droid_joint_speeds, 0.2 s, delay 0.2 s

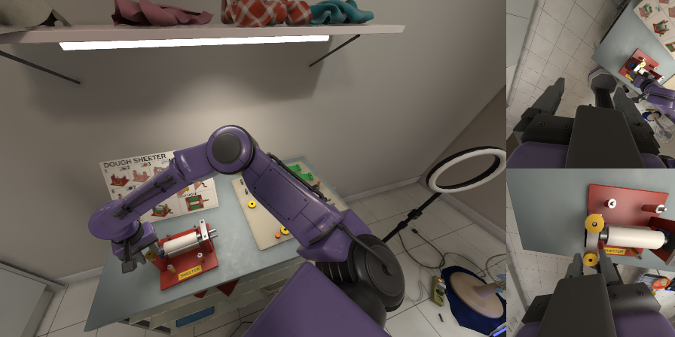R joints 115 -2 51 81 -34 -70 86, 495 41 153, 0 0 -100, -7 -100 0, 33. L joints 154 18 16 67 13 -111 43, 550 301 475, 0 0 -100, 0 -100 0, 94. Torso joints 795. Base. Head -42 42. Camera 112 -56 718, 55 -50 -67, -67 -74 0

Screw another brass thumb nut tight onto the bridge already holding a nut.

[-0.29, 0.16, 0.37, -0.01, -0.32, -0.37, -1.84, 0.65, 0.00, 0.00, 0.00, 0.00, 0.00, 0.00, 0.00, 0.00, -0.001, 0.000, 0.000, 0.00, 0.00, 0.00]
